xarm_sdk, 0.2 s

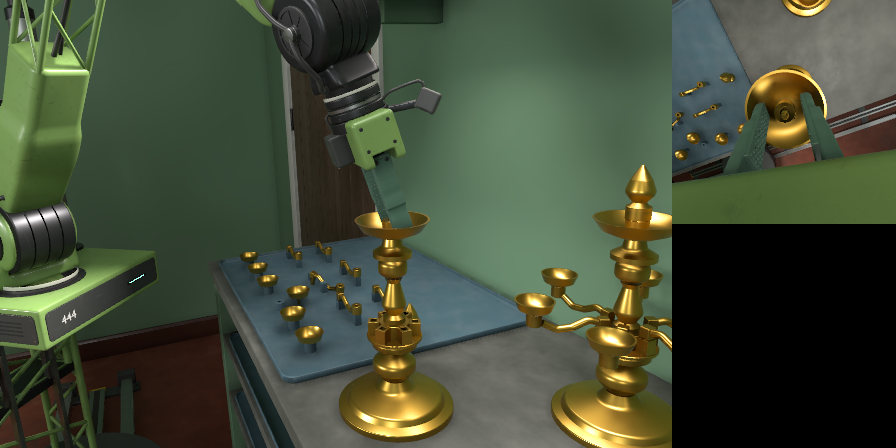R 836 -197 1007, 27 14 -95, 46 -89 0, 39. Base. Camera 937 -797 1170, -27 93 -25, 96 27 -5
arm.set_servo_cartesian([836.1, -196.5, 1007.1, 179.8, -17.9, 27.6])
arm.set_gripper_position(322)
base.move(0.0, 0.0, 0.0)

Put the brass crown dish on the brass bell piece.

arm.set_servo_cartesian([824.2, -201.8, 1026.1, 179.8, -17.9, 27.6])
